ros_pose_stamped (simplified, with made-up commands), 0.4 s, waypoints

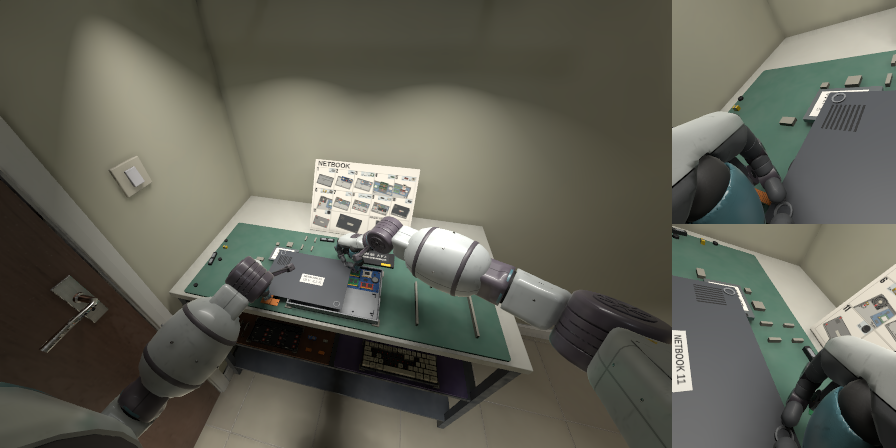R 699 106 32, -4 6 -100, 67 74 2, 3, tips 25 41 133, 28 74 135, 9 54 83. L 532 356 32, 6 -4 -100, -67 -74 -2, 3, tips 24 -41 133, 27 -74 135, 9 -54 84. Base. Head 13 41. Camera 130 19 722, 74 17 -65, 22 -98 0
right_pose: {position: {x: 0.6994, y: 0.1057, z: 0.0317}, orientation: {x: -0.358, y: -0.933, z: -0.021, w: 0.032}}
right_gripper: {position: 0.0031}
right_thumb: {thumb_x: 0.0246, thumb_y: 0.0406, thumb_z: 0.1330}
right_index: {index_x: 0.0275, index_y: 0.0741, index_z: 0.1354}
right_middle: {middle_x: 0.0085, middle_y: 0.0540, middle_z: 0.0831}
left_pose: {position: {x: 0.5316, y: 0.3557, z: 0.0319}, orientation: {x: 0.932, y: -0.360, z: 0.035, w: 0.005}}
left_gripper: {position: 0.0031}
left_thumb: {thumb_x: 0.0241, thumb_y: -0.0406, thumb_z: 0.1332}
left_index: {index_x: 0.0269, index_y: -0.0740, index_z: 0.1355}
left_middle: {middle_x: 0.0088, middle_y: -0.0542, middle_z: 0.0837}
base: {forward: 0.0000, left: 0.0000, turn_left: 0.000}
head: {pan: 0.224, tilt: 0.714}

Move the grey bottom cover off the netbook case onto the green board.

right_pose: {position: {x: 0.6988, y: 0.0861, z: 0.0528}, orientation: {x: -0.358, y: -0.933, z: -0.021, w: 0.032}}
right_gripper: {position: 0.0000}
right_thumb: {thumb_x: 0.0251, thumb_y: 0.0499, thumb_z: 0.1287}
right_index: {index_x: 0.0289, index_y: 0.0642, index_z: 0.1306}
right_middle: {middle_x: 0.0086, middle_y: 0.0551, middle_z: 0.0790}
left_pose: {position: {x: 0.5318, y: 0.3361, z: 0.0530}, orientation: {x: 0.932, y: -0.361, z: 0.035, w: 0.005}}
left_gripper: {position: 0.0000}
left_thumb: {thumb_x: 0.0251, thumb_y: -0.0481, thumb_z: 0.1299}
left_index: {index_x: 0.0283, index_y: -0.0655, index_z: 0.1313}
left_middle: {middle_x: 0.0088, middle_y: -0.0553, middle_z: 0.0792}
head: {pan: 0.223, tilt: 0.714}
